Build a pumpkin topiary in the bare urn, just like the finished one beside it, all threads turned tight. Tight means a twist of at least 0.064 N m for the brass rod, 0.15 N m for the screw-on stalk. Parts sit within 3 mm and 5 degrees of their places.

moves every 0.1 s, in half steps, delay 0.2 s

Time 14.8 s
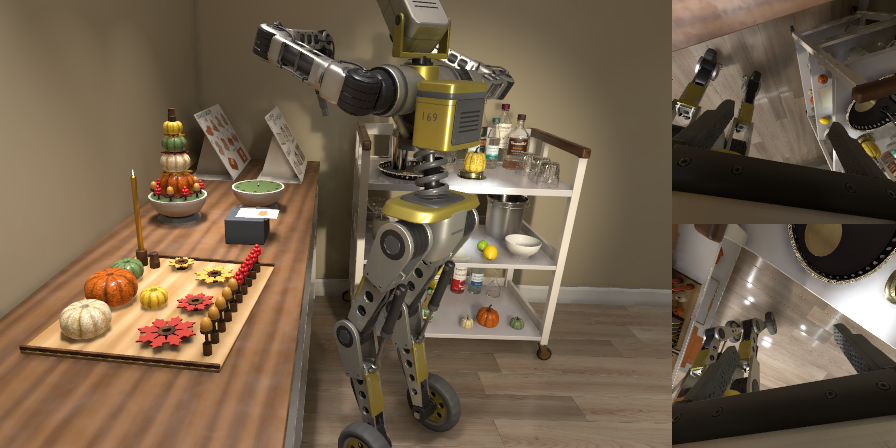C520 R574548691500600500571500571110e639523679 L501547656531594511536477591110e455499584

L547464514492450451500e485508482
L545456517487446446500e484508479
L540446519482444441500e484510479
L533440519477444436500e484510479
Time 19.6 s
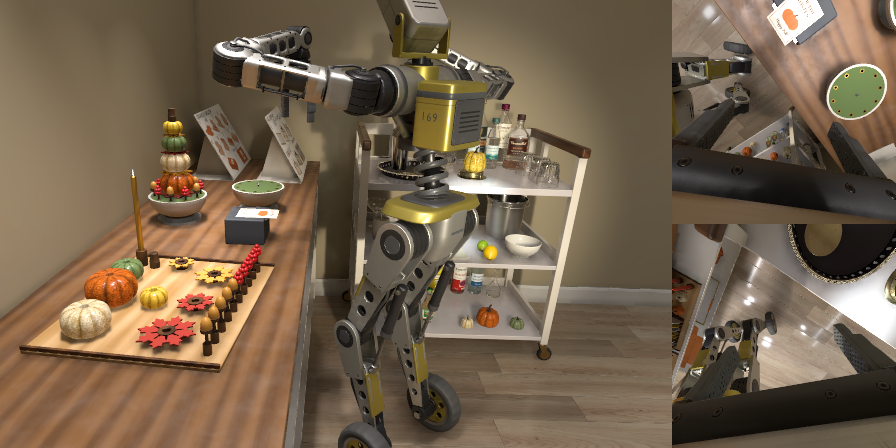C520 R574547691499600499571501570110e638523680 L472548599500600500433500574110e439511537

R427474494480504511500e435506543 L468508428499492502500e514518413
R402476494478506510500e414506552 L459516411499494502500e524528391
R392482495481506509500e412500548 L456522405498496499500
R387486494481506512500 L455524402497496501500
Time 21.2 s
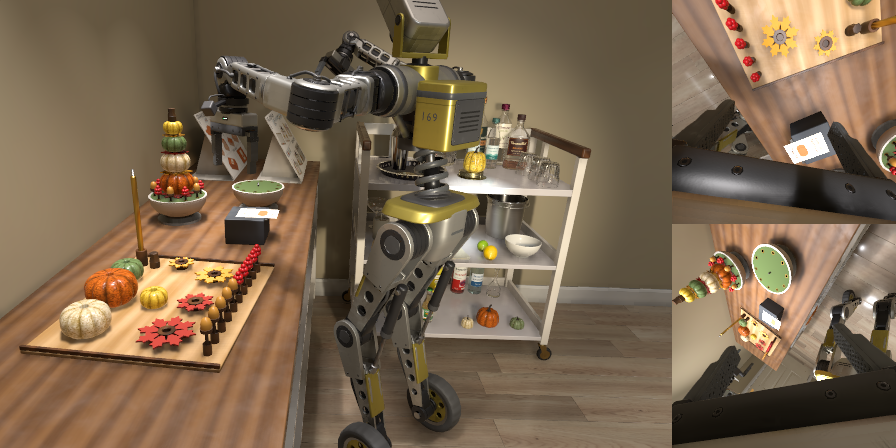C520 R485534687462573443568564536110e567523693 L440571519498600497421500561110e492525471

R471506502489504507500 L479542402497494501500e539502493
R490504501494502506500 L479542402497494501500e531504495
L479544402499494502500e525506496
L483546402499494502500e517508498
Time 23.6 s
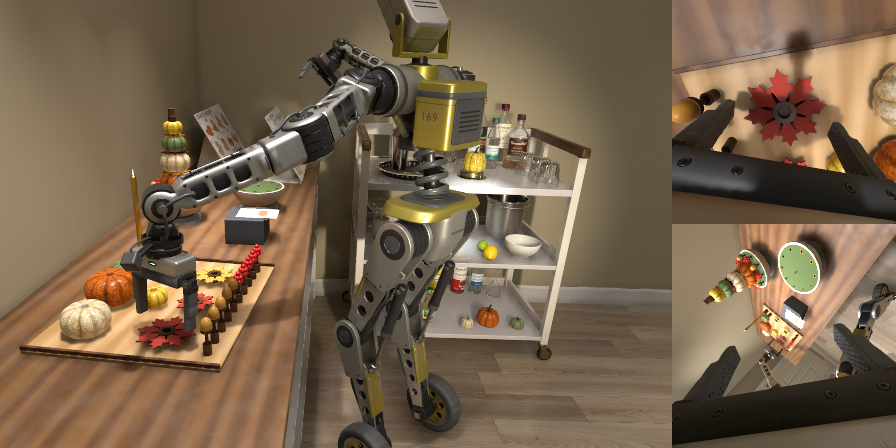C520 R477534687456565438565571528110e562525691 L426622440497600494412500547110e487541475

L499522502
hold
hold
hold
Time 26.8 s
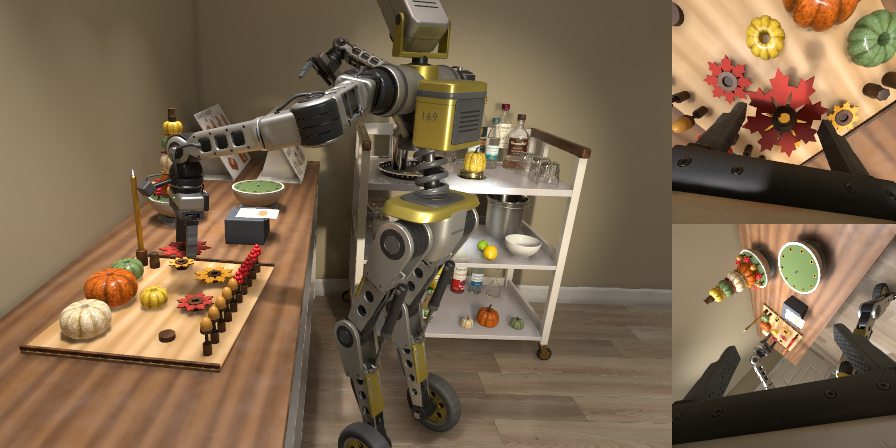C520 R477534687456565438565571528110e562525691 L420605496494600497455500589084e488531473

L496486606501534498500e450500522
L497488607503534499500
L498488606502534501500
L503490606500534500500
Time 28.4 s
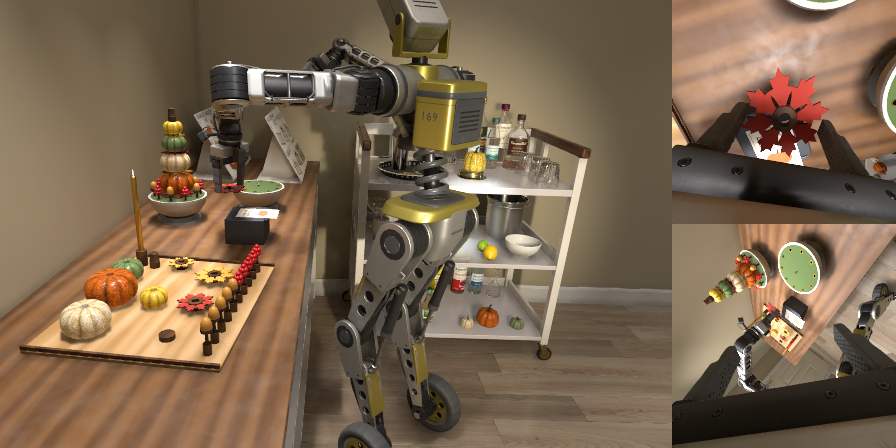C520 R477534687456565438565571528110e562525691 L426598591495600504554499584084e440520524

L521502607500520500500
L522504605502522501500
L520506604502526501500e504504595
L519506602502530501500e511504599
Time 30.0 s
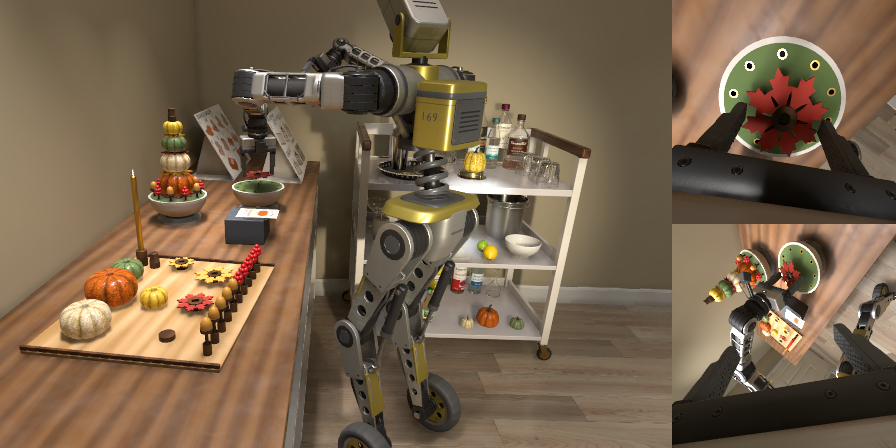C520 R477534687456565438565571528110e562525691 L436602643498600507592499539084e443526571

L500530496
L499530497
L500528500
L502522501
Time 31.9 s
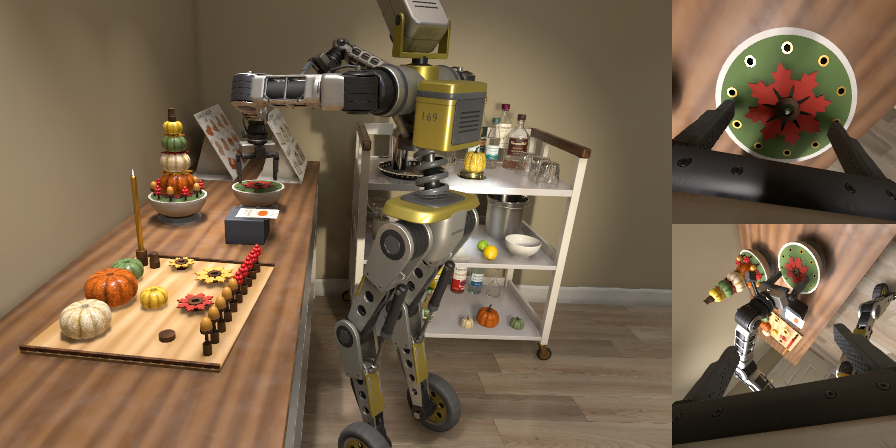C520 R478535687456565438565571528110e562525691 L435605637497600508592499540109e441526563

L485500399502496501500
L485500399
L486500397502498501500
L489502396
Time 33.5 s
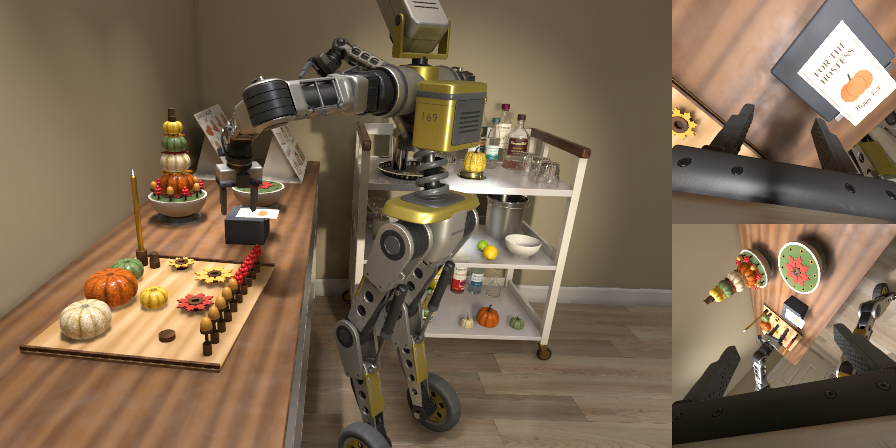C520 R477534687456565438565571528110e562525691 L439605549492599515588500547060e477528478

L545504408500498500500e615488463
L543506411500496500488e607484475
L537508422502496501500e591482486
L531510435502498501491e565474496
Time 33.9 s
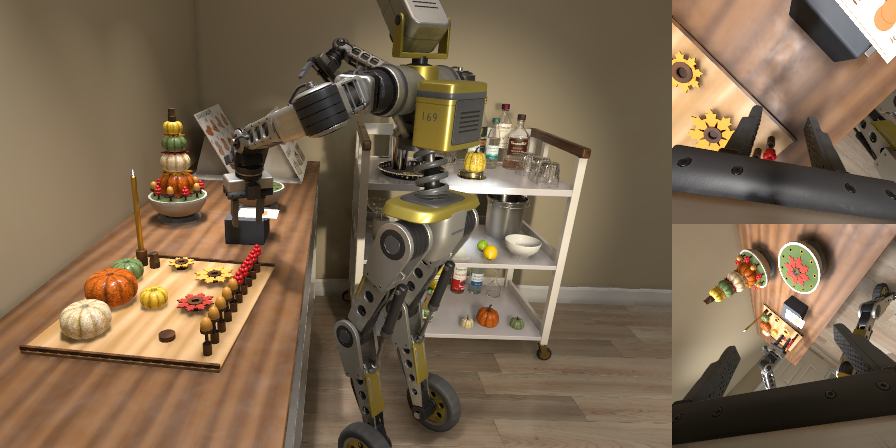C520 R477534687456565438565571528110e562525691 L449606528491598515587500548038e502525469

L520510454500498500500e536470498
L512510472500498500500e517474498
L505506487
L502502497
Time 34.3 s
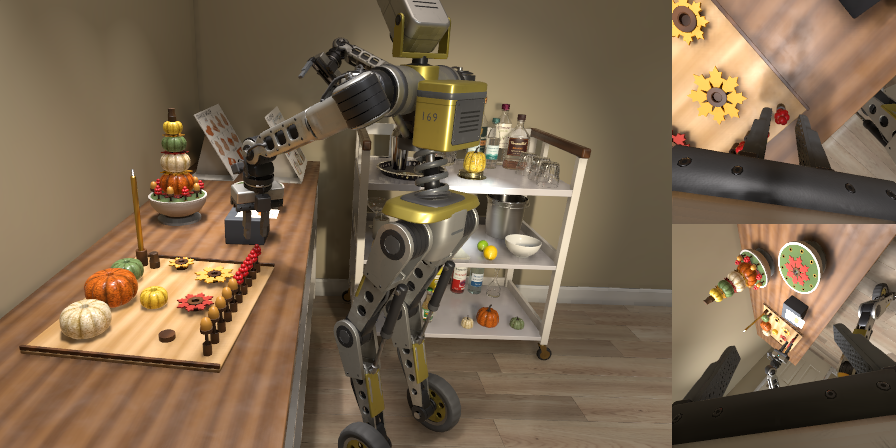C520 R477534687456565438565571528110e562525691 L455608515491598516586500550029e512520469

R500500500
hold
L499502502
L501510503
L500522504e479492500
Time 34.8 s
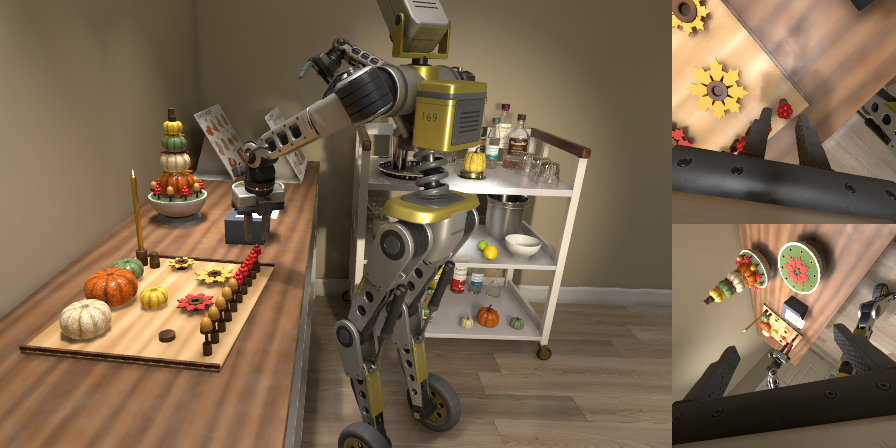C520 R477534687456565438565571528110e562525691 L455608514491598516586500550029e512520469

L500536504e465488500
L501542503
L501536503
L500524500
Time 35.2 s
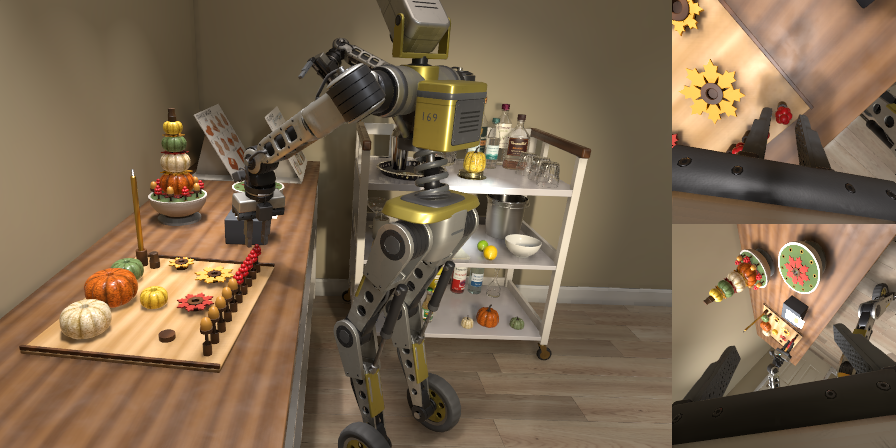C520 R477534687456565438565571528110e562525691 L455614515491598516586500550029e505519469

L500512500
hold
hold
L500500500500500500489
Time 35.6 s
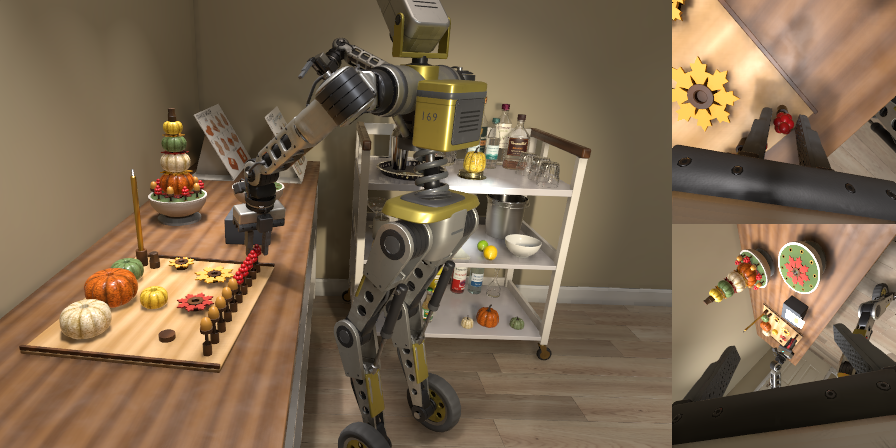C520 R477535687456565438565571528110e562525691 L455619515491598516586500550029e503520469

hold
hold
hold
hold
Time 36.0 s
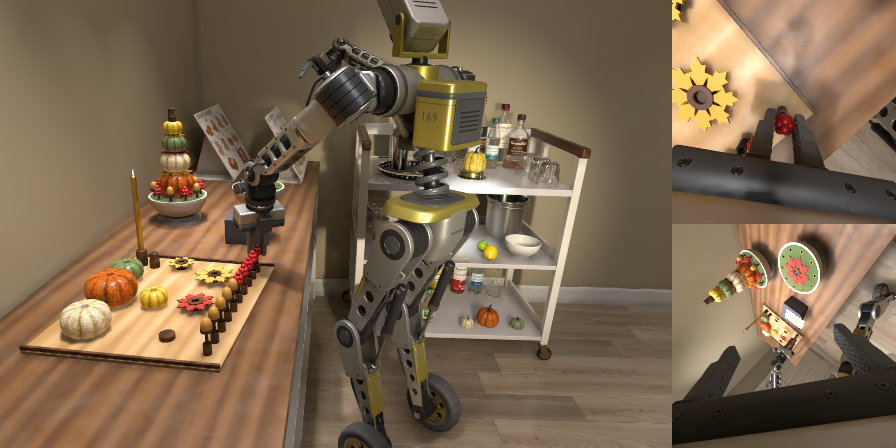C520 R477534687456565438565571528110e562525691 L455619515491598516586500550020e503520469

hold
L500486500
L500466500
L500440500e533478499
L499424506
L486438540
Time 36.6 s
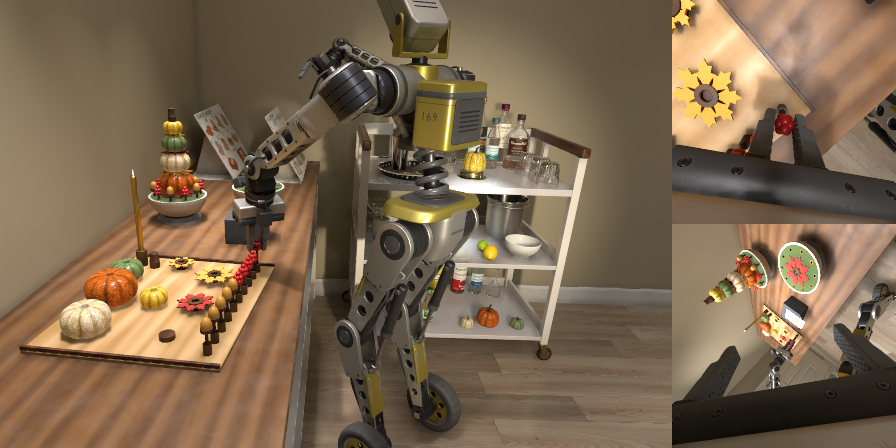C520 R477535687456565438565571528110e562525691 L455611515490598516586500550021e507517469

L472460576
L465476595e417524507
L466482598e408534515
L464486597
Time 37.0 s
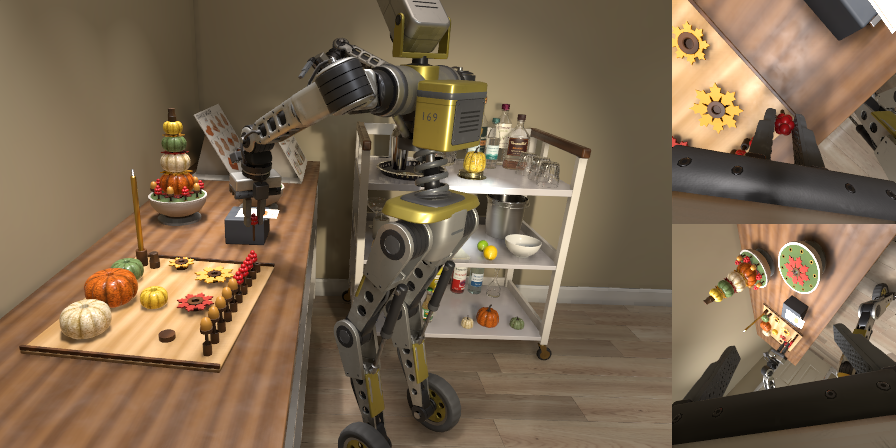C520 R477535687456565438565571528110e562525691 L450601529491598516586500550020e498518470

L463488599
L465490600
L466490598502500501500
L467490599
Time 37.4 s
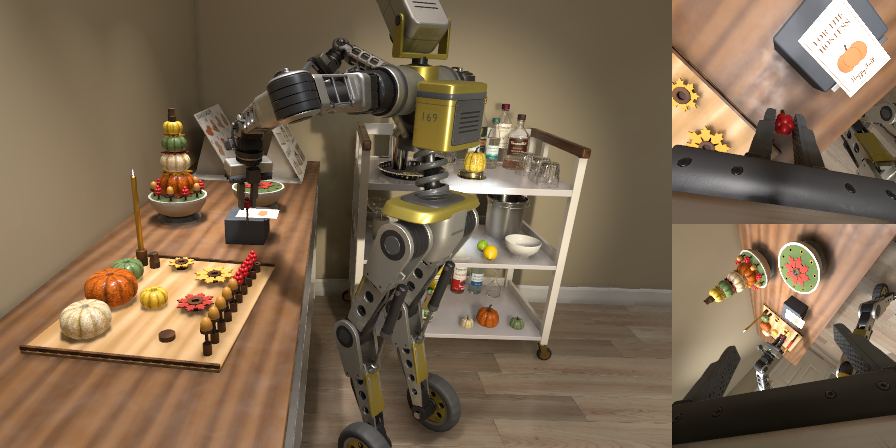C520 R477534687456565438565571528110e562525691 L442598551491598516586500550020e474523479

L470490598
L472490599
L474490600
L477490602e435500592
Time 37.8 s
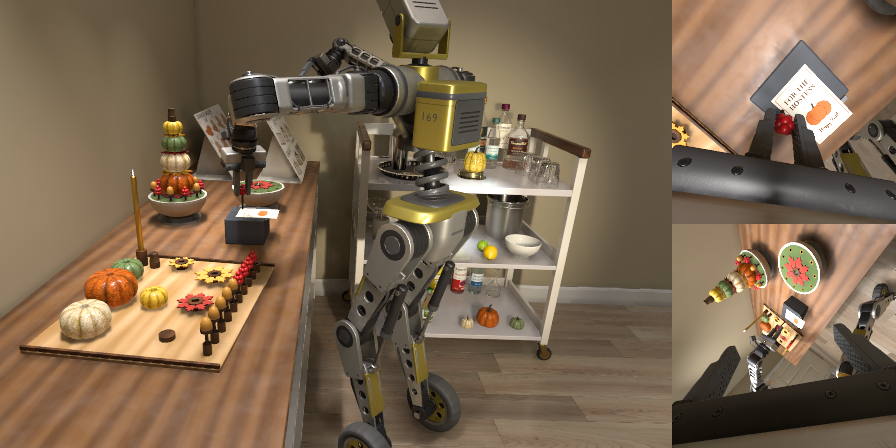C520 R477534687456565438565571528110e562525691 L436596573490598516586500550020e455525495

L479490603
L480488602
L484490602
L486490603
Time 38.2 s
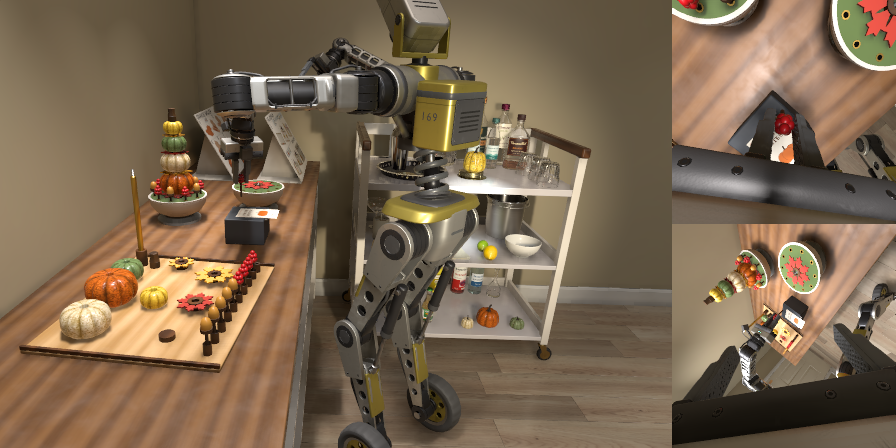C520 R477535687456565438565571528110e562525691 L431594596491598516586500550020e443526516

L488490604
L490490603e486494603
L492490602
L490490603
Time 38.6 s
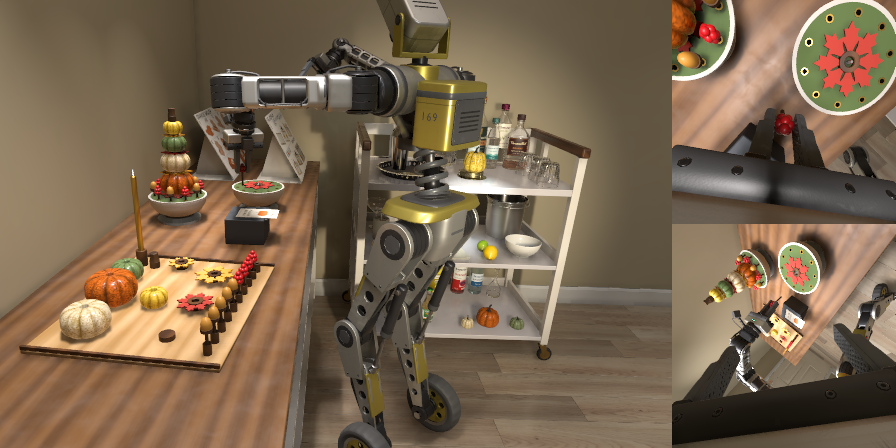C520 R477535687456565438565571528110e562525691 L428592619491598516586500550020e438526539

L492496604
L493500603
L494506598
L494516585
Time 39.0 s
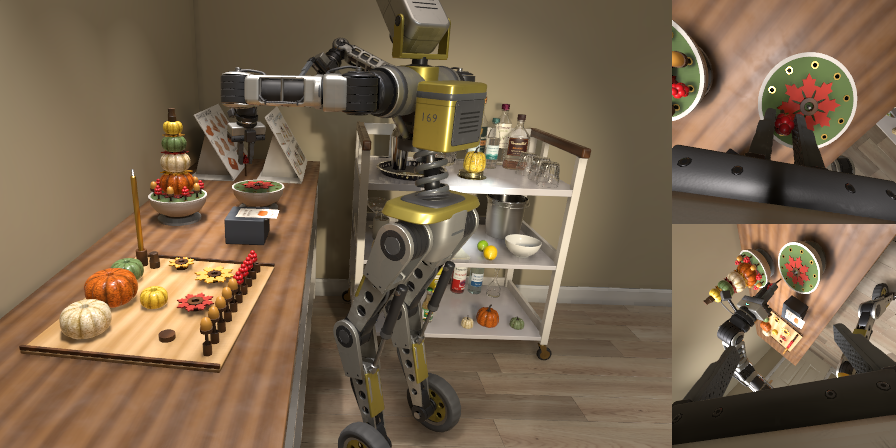C520 R477534687456565438565571528110e562525691 L426591642491598516586500550020e440527562

L496522567
L496526542
L496524519
L497514505
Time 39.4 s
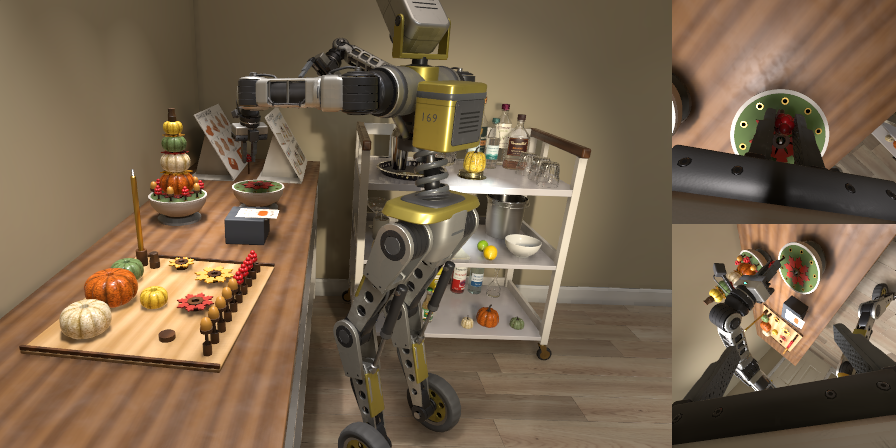C520 R477535687456565438565571528110e562525691 L426595657491598516586500550020e447530578

L500506500500500500500
hold
hold
L498512499
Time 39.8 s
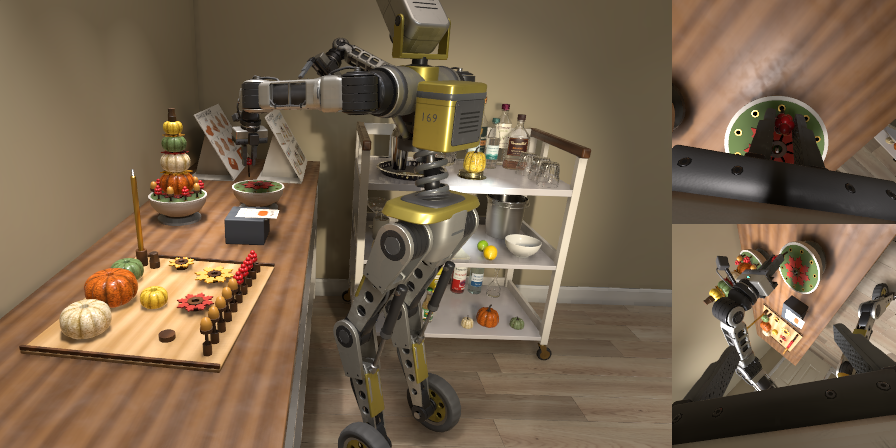C520 R477534687456565438565571528110e562525691 L426597657491598516586500550020e448532579

L497526501e505506503
L499536502
L500538500
L501536498
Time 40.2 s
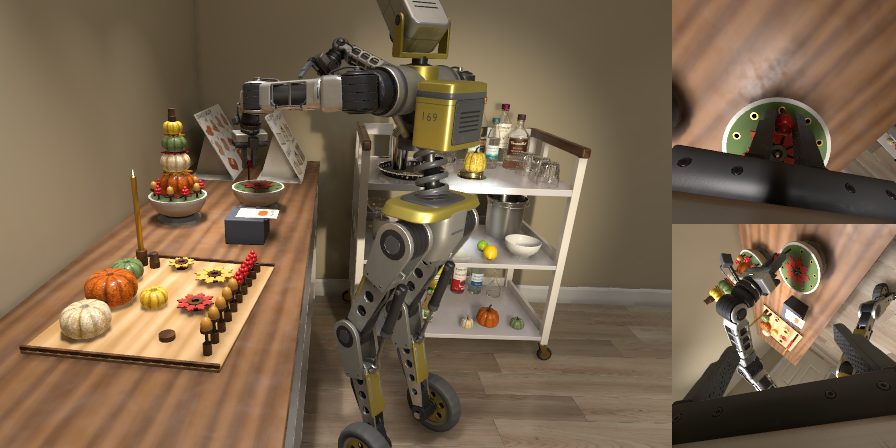C520 R477534687455565438565571528110e562525691 L425601658491598516586500550020e448533580

L500528500
L500516500
hold
hold
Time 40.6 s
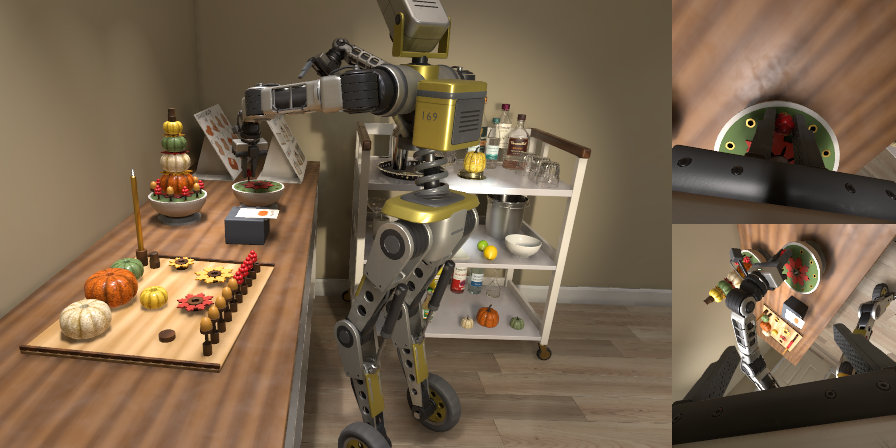C520 R477535687456565438565571528110e562525691 L425608657491598516586500550020e450537581

L500500500500500500511
hold
hold
hold
hold
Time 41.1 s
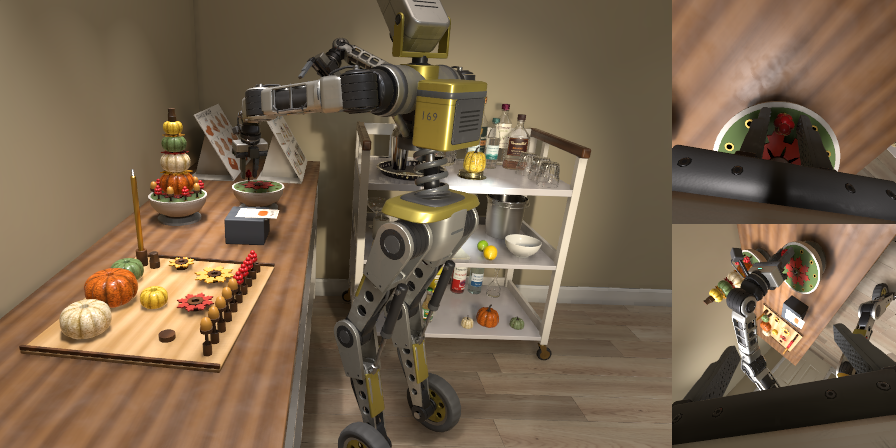C520 R477534687456565438565571528110e562525691 L425608657491598516586500550031e449537581

hold
hold
hold
L500484500
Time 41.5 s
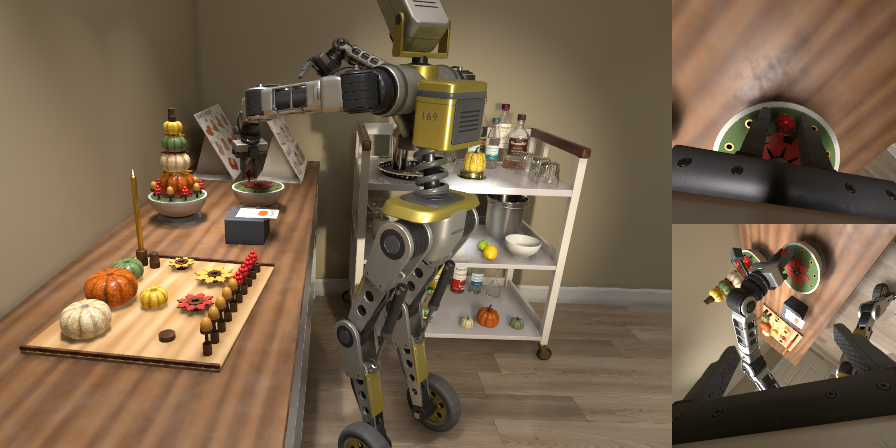C520 R477534687456565438565571528110e562525691 L425608657491598516586500550031e449537581

L501464498
L499442490
L499430474
L498446441e464462430
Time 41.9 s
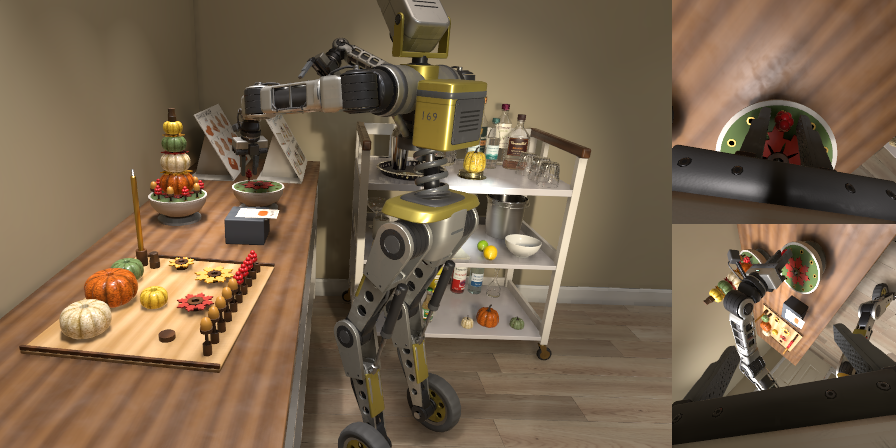C520 R477534687456565438565571528110e562525691 L426602657491598516586500550031e448533579

L500472409500498500500e460474402
L499488391e465484389
L500494389e476486386
L500494389
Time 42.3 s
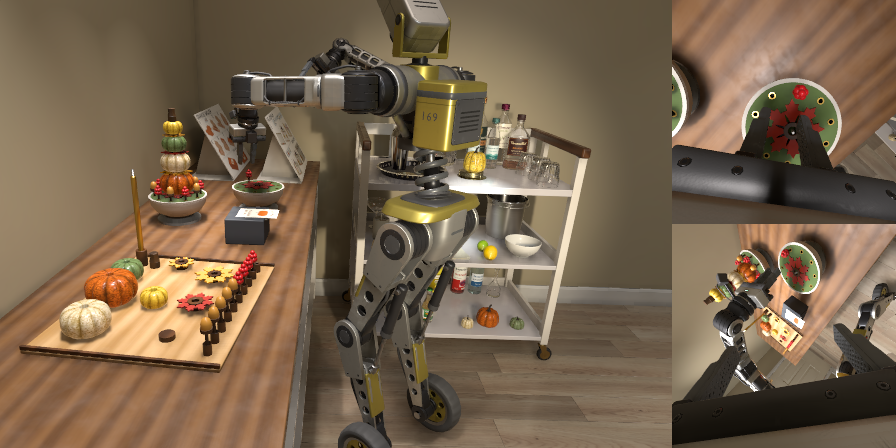C520 R477535687456565438565571528110e562525691 L425592642490598517586500551031e440527559

L499496391
L499498391
L499498391
L500498389
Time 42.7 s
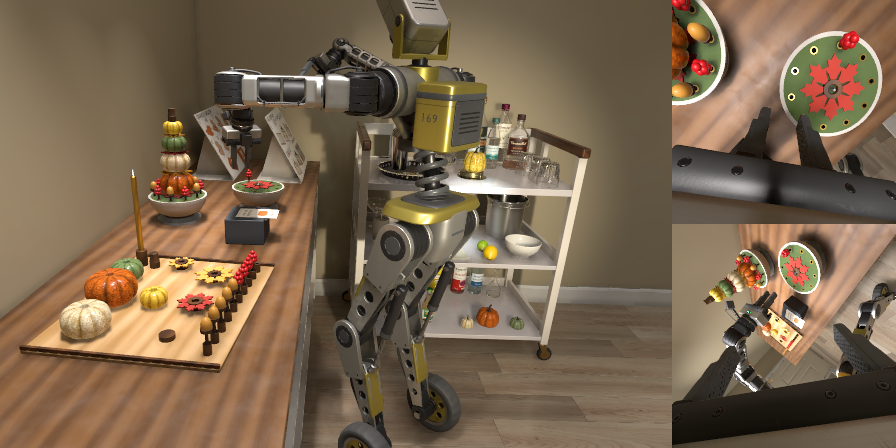C520 R477534687456565438565571528110e562525691 L425591618490598517586500551031e438525535

L502500390
L504502391498498499500
L505502392
L508504391
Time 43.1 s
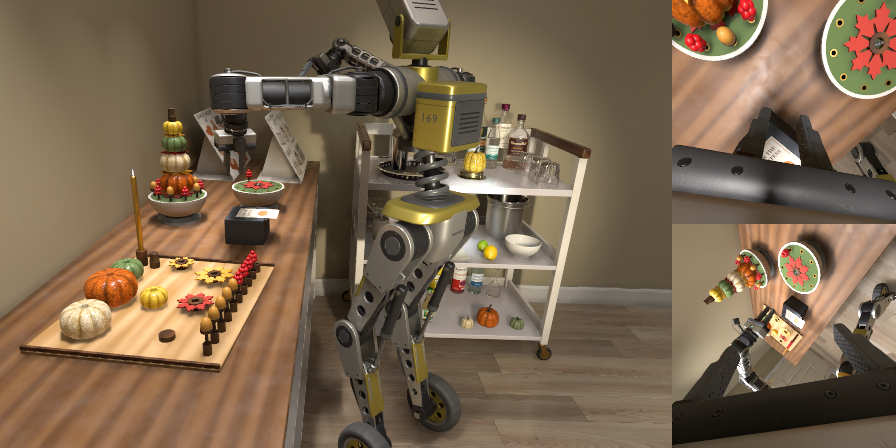C520 R477534687456565438565571528110e562525691 L425591594490598517586500551031e445526512

L508504391
L510506392
L512508393
L514508392
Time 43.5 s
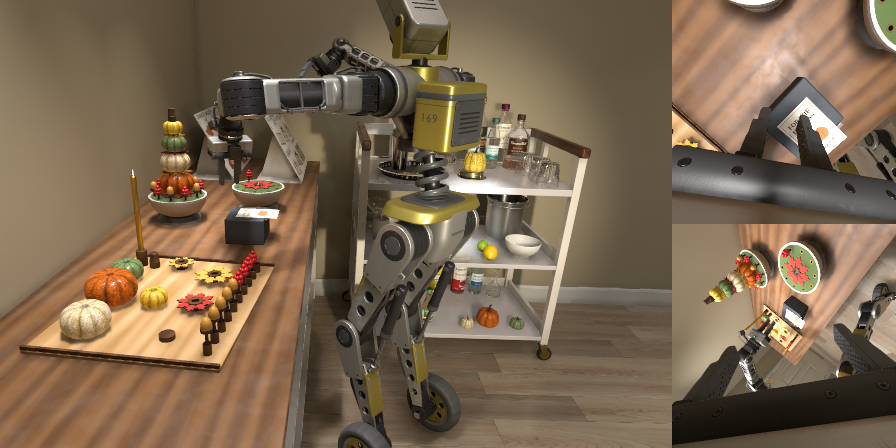C520 R477534687456565438565571528110e562525691 L427591569490598516586500552031e459525491

L516510393500498500500
L518512395
L522512395e591498451
L523514393e591502463
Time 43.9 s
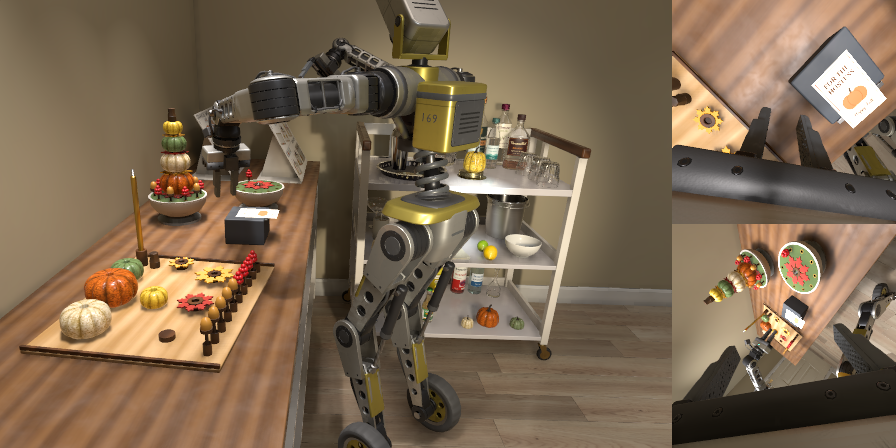C520 R477534687456565438565571528110e562525691 L430593546490598517585500552031e478523477

L522516395e586498472
L527518395e581494480
L528518396e578492485
L528518396e570494492
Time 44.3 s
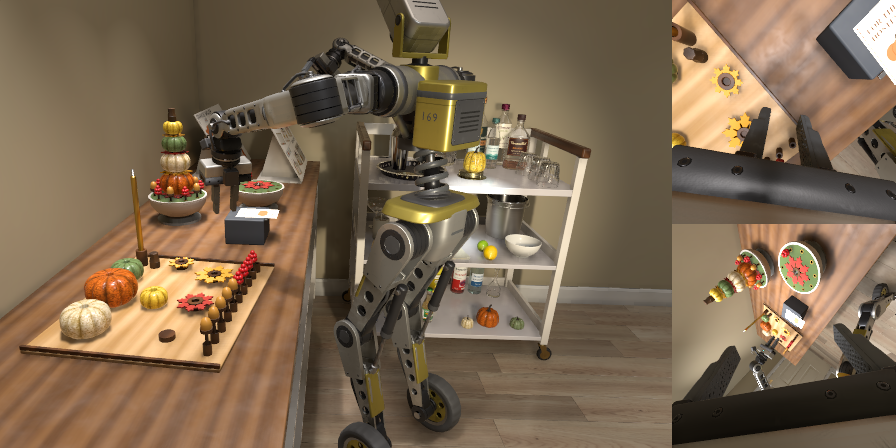C520 R477534687456565438565571528110e562525691 L435597522490598517585500553031e498522470

L527518398e563496495
L527520398e559504498
L528522396500498500497e551500500
L529522399e531482502
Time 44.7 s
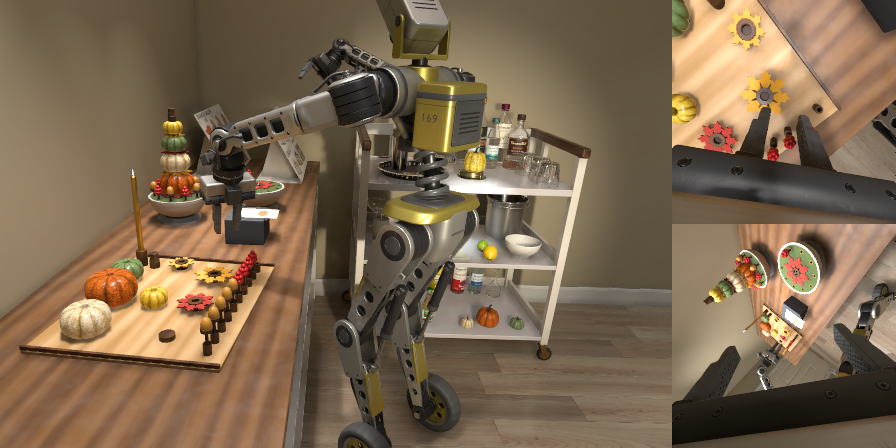C520 R477534687456565438565571528110e562525691 L441601500490598517585500553031e513522469

L528522401e512462503
L524522412e496464502
L520520426e492474502
L513516450e493492500
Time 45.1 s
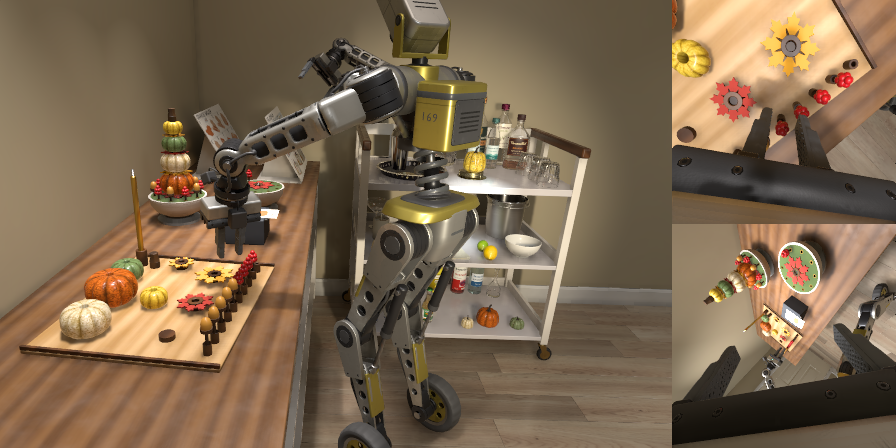C520 R477535687456565438565571528110e562525691 L448606477490598517584500554028e516516469

L507512469
L504508486
hold
hold
